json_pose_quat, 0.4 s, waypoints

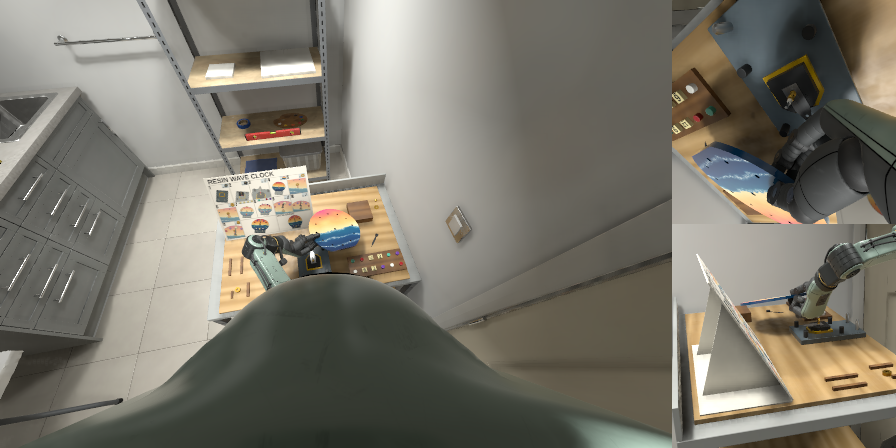R 558 61 131, 52 -85 -4, -2 3 -100, 2, tips 20 44 148, 30 66 149, 8 65 147, -13 52 68. Base. Camera 99 -3 968, 53 -2 -85, -4 -100 0
{"arm": {"position": [0.558, 0.061, 0.131], "rotation": [0.190, -0.195, 0.693, -0.668], "gripper": 0.002, "thumb": [0.020, 0.044, 0.148], "index": [0.030, 0.066, 0.149], "middle": [0.008, 0.065, 0.147], "ring": [-0.013, 0.052, 0.068]}, "base": [0.000, 0.000, 0.000]}

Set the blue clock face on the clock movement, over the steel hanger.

{"arm": {"position": [0.508, 0.117, 0.131], "rotation": [0.158, -0.156, 0.695, -0.684], "gripper": 0.000, "thumb": [0.022, 0.074, 0.135], "index": [0.029, 0.056, 0.145], "middle": [0.007, 0.058, 0.145], "ring": [-0.013, 0.051, 0.068]}}
